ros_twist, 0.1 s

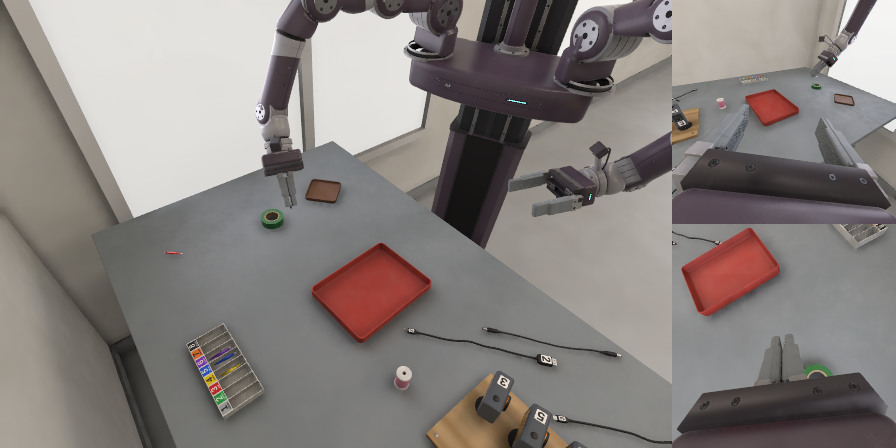R 521 -331 927, 42 49 -77, 75 -66 0, 6. L 333 166 1022, 61 -77 -19, -79 -59 -16, 94. Base. Camera 1093 138 1541, -63 -37 -69, -51 86 1

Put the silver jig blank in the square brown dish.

right_twist: {linear: {x: 0.000, y: 0.000, z: 0.000}, angular: {x: 0.00, y: 0.00, z: 0.00}}
right_gripper: {position: 0.000}
left_twist: {linear: {x: 0.000, y: 0.000, z: 0.000}, angular: {x: 0.00, y: 0.00, z: 0.00}}
left_gripper: {position: 0.094}
cmd_vel: {linear: {x: -0.274, y: 0.009}, angular: {z: 0.00}}
